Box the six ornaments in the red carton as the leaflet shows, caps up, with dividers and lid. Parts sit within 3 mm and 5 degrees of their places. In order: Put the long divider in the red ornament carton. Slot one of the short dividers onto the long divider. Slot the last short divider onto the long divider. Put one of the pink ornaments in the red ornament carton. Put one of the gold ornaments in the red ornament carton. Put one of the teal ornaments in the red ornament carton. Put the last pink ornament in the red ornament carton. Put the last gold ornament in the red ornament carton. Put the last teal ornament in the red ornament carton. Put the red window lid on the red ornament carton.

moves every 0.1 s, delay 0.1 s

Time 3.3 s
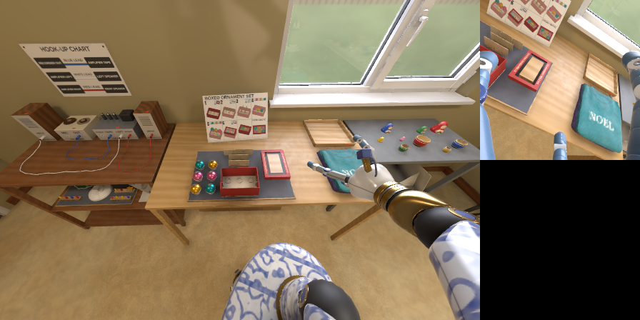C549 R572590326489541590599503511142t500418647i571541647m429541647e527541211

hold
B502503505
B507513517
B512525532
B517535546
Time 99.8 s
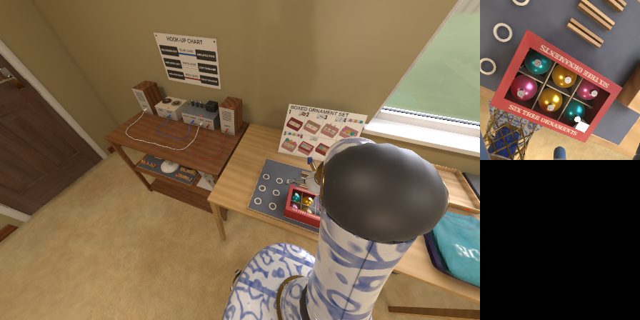C549 R574649339511595530594500466142t500400635i587549635m413550635e533536271

R501480507514500495500
R500482507513500495500
R499483507512500495500
R499484507511500496500
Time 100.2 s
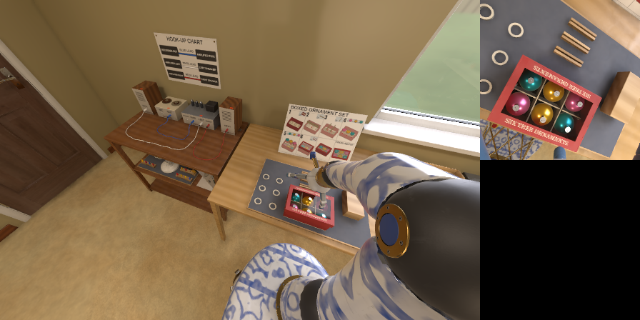C549 R575640343518585549594500465142t500400635i587549635m413550635e540532257

R500487505509500497500
hold
R500499500501500499500
hold
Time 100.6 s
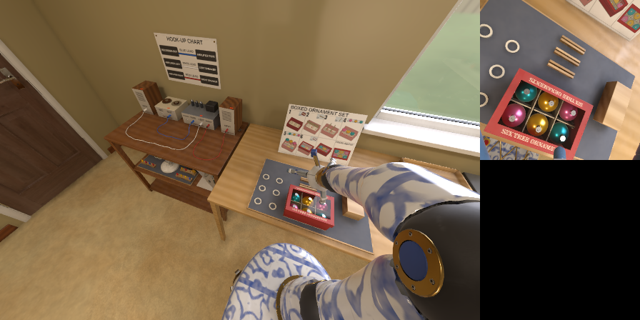C549 R575635345521579557594500465142t500400635i587549635m413550635e540532252

hold
hold
hold
hold
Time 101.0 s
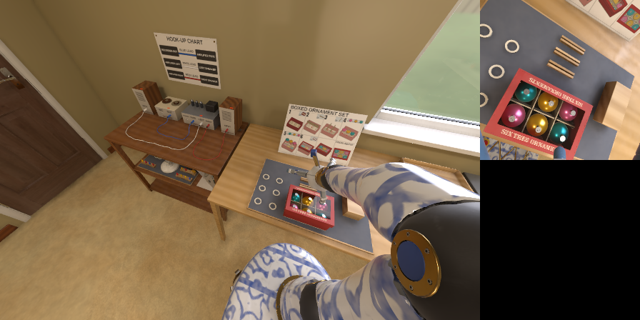C549 R575635345521579558594500465142t500400635i587549635m413550635e540532252

hold
hold
hold
hold
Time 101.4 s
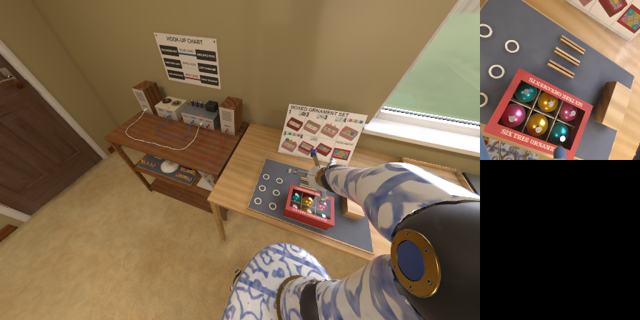C549 R575635345521579558594500465142t500400635i587549635m413550635e540532252

done
